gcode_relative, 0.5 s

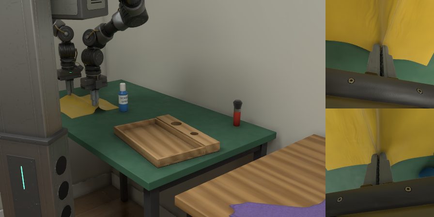R 394 42 38, 0 0 -100, 86 -51 0, 2. L 510 241 39, 0 0 -100, -86 51 0, 3. Base. Camera -1055 -764 553, 90 30 -32, 32 -95 -1

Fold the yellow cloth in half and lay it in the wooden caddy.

T1 G91 G1 X0.3 Y0.1 Z95.8 A0.1 B0.3 C0.0 S1.0
T2 G91 G1 X-0.2 Y-0.4 Z96.8 A-0.5 B0.3 C0.0 S5.2
